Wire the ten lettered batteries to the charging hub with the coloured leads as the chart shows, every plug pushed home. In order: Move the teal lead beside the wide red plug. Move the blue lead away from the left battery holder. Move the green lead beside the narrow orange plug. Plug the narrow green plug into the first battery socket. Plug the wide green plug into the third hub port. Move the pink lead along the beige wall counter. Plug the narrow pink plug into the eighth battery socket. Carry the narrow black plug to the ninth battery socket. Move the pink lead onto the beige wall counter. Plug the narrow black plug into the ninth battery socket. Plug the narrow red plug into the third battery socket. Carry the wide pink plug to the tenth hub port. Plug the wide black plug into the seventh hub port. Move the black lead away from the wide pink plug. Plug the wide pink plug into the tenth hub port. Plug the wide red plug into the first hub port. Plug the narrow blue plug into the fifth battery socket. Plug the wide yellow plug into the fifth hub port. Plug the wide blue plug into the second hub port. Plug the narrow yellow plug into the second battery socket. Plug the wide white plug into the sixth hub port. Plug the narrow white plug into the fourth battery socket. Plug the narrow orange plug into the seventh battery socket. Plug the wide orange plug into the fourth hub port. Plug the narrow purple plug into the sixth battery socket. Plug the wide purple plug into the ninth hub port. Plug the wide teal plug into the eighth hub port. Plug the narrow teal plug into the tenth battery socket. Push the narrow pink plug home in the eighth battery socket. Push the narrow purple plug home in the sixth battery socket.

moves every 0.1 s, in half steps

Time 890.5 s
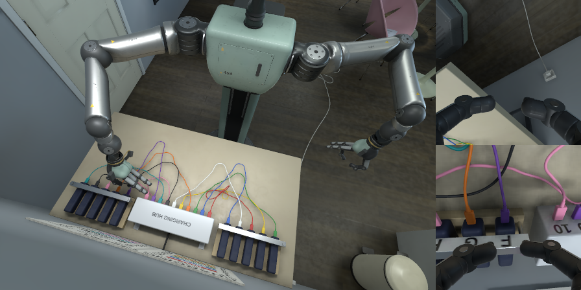C562 R414718314499593462599495485024t500479629i523602630m500520631r477603629e399630412 L661709342480597486558500419025t500522629i523398629m500479631r477397629e681620423

R482466600512452504500i500500499
R480476618513444506500e479480584
R479482620513440508500
R483486611511448506500i500503497
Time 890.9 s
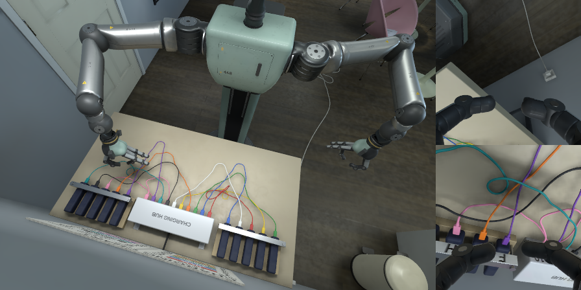C562 R410712338508596472597499524025t500478629i523599632m500521631r477603629e395626430 L661709342480597486558500419025t500522629i523398629m500479631r477397629e681620423

R485490599509460505500i500504496
R488490577506476503500i500504496
R492492553504490501500i500504496
R495494530i500504496
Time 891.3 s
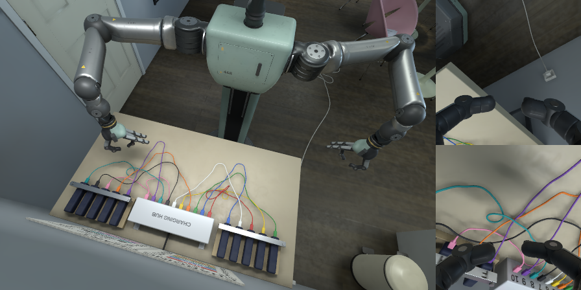C562 R408710355511597478590500543026t500478629i523599632m500521631r477603629e395627443 L661709342480597486558500419025t500522629i523398629m500479631r477397629e681620422

R498498510i500504496
hold
hold
hold
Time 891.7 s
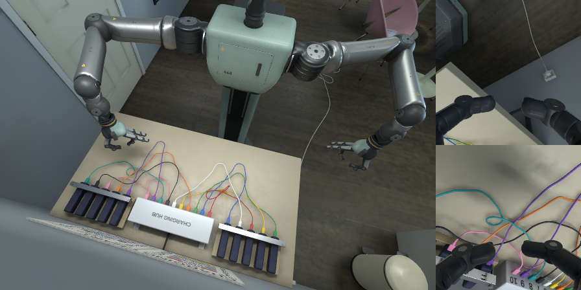C562 R408709356511597478590500543026t500478629i523599633m500521631r477603629e395627444 L661709341480597486558500419025t500522629i523398629m500479631r477397629e681620422

Ri500504496
hold
hold
hold
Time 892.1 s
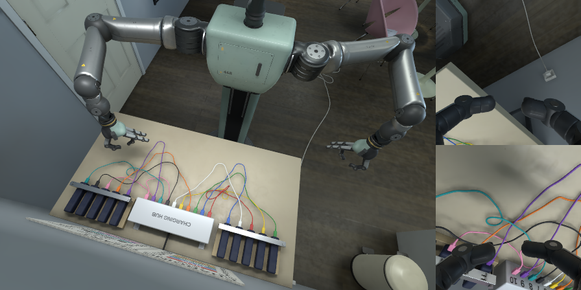C562 R408709356511597478590500543026t500478629i523598633m500521631r477603629e395627444 L661709342480597486558500419025t500522629i523398629m500479631r477397629e681620422

Ri500504496
hold
hold
hold
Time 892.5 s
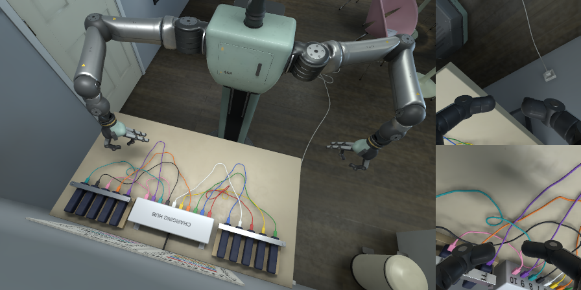C562 R408709356511597478590500543026t500478629i523598633m500521631r477603629e395627444 L661709342480597486558500419025t500522629i523398629m500479631r477397629e681620422

Ri500504496
hold
hold
Ri500506494
hold
hold
Ri500504496
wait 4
Ri500504496
hold
hold
hold
Ri500504496
hold
hold
hold
Ri500504496
Ri500506494
done
